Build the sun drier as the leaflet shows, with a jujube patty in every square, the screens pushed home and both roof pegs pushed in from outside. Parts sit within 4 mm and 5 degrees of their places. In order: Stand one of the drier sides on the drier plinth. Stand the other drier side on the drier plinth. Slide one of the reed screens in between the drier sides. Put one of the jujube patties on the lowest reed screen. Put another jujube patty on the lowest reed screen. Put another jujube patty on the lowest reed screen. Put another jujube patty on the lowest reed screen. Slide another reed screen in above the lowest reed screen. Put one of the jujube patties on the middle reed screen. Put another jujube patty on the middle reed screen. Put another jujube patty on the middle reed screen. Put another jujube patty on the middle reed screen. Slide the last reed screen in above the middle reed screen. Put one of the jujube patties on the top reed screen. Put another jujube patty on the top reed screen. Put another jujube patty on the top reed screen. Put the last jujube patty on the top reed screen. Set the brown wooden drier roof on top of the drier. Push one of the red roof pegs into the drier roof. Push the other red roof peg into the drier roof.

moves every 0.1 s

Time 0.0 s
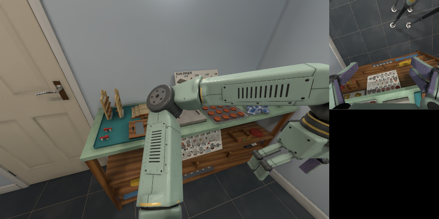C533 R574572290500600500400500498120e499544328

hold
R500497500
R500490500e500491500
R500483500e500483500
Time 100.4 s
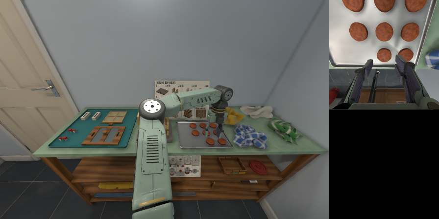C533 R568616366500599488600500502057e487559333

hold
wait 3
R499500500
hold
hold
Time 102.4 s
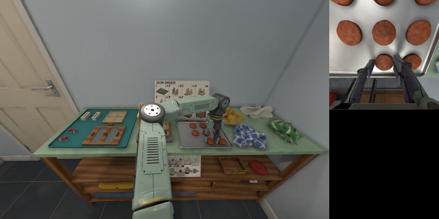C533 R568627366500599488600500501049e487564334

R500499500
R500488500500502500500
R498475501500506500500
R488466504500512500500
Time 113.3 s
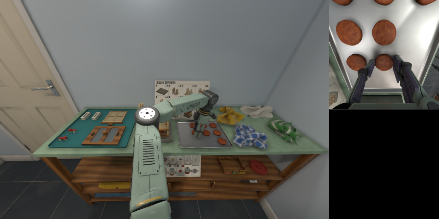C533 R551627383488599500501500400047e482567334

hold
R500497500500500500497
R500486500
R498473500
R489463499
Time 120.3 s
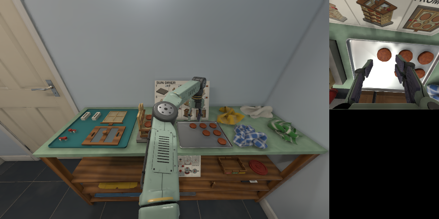C533 R550616401501599487599500510057e498563335

hold
hold
R500500500
R500503500
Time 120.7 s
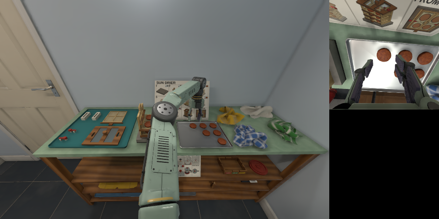C533 R550616401502599488599500510057e497563335

R499514501
R499525501
R499528500
R500521500
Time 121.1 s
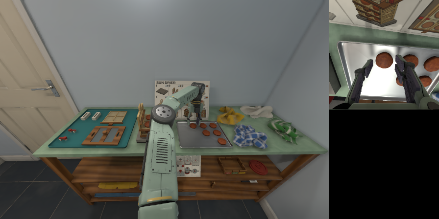C533 R549626402501599488599500510057e496566335

R500511500
hold
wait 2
R500499500500500500488
hold
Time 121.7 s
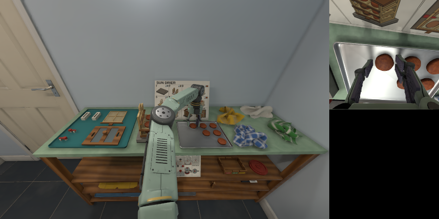C533 R549627402501599488599500510057e496568336

hold
hold
hold
hold
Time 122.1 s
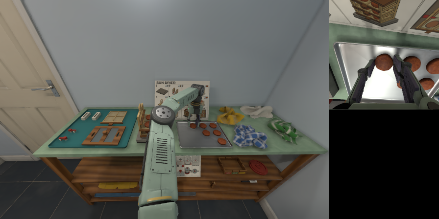C533 R549627402501599488599500510047e496568336

R500494500500499500500
R500482500500496500497
R496471499500491500500
R488465498500485500500
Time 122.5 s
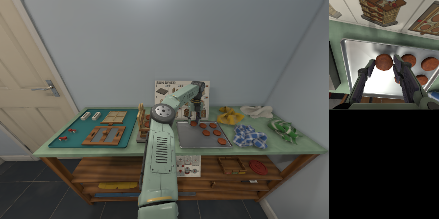C533 R549620401502599488599500517047e495564335

R480464498500482500500
R475465498500481500500
R474466497500481500500
R474467497500481500500
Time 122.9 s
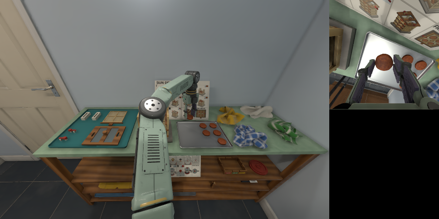C533 R539605400506599490590499544047e486556332

R474467498499482500500
R473466498499481500500
R474467497500481500500
R474468497500482500500
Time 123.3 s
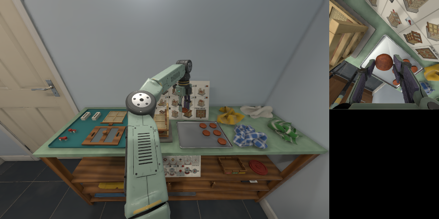C533 R528590399508599492574499567047e478548328

R473468497499482500500
R472467498499481500500
R472467497500481500500
R471469497500481501500
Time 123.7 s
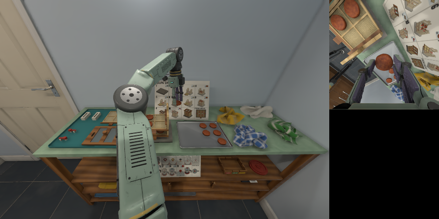C533 R516576398511599494552499585047e473541323

R468474497499481501500
R465479497499481500500
R463492496500481500500
R464508496500481500500
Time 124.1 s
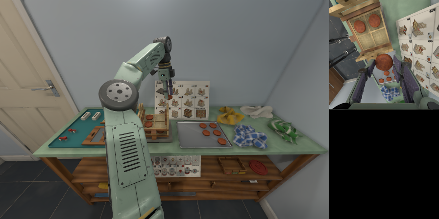C533 R501568396512599497526500597047e466536317

R471525497500482500500e467510489
R481535499500482500500e469516492
R489542500500486500500e474518495
R495549499499493500500e477527500
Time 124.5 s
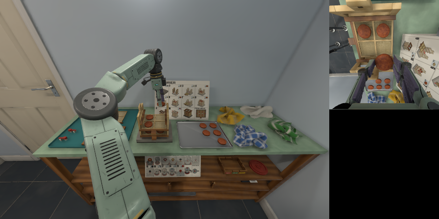C533 R492582396512599500501500600047e453542313

R498550499e481529502
R499546500500499500500
R500534500
R500523500
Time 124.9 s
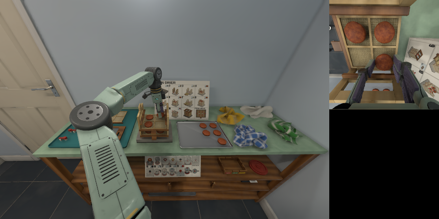C533 R491601395512599500498500600047e447551314

R500514500
hold
hold
R500500500500500500510
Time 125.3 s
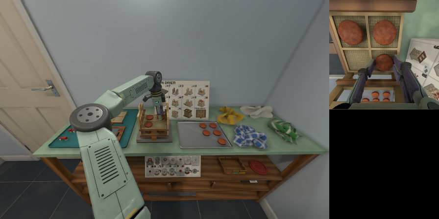C533 R491604395512599500498500600047e446553314

hold
hold
hold
R500498500
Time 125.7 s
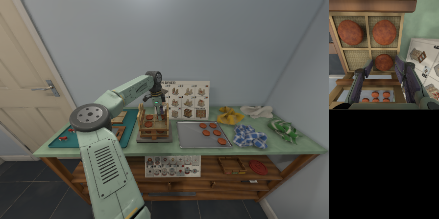C533 R491604395512599500498500600057e446553314

R500487500
R501474500
R501461500
R501451500
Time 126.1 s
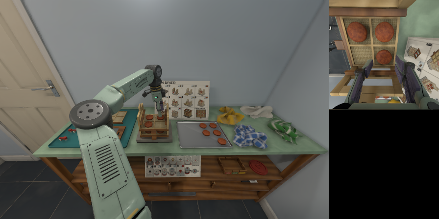C533 R491594396512599500498500600057e448549314

R506447501
R514450501
R528461501
R539473503
